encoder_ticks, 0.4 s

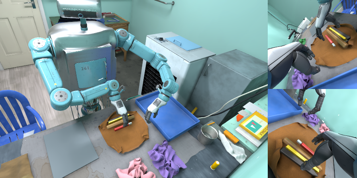R joints 68 3 -95 99 23 -94 98, 420 67 57, 2 0 -100, 100 0 2, 89, tips 15 -5 124, 21 99 125, 4 99 126. L joints 64 44 -59 82 95 -65 -57, 539 202 113, 9 -2 -100, -17 99 -4, 40, tips 15 -20 125, 21 -74 125, 4 -75 125. Torso joints 318. Base. Camera 945 -253 814, -62 46 -64, 53 84 9
2827,2081,964,3180,2314,980,3159,89,15,-5,124,21,99,125,4,99,126,2776,2551,1373,2982,3129,1309,1403,40,15,-20,125,21,-74,125,4,-75,125,318,0,0,2048

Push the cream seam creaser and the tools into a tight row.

2808,2075,936,3152,2299,1006,3180,91,15,-7,124,21,100,125,4,99,126,2775,2550,1373,2982,3129,1309,1403,39,15,-20,125,21,-74,125,4,-75,125,318,0,0,2048
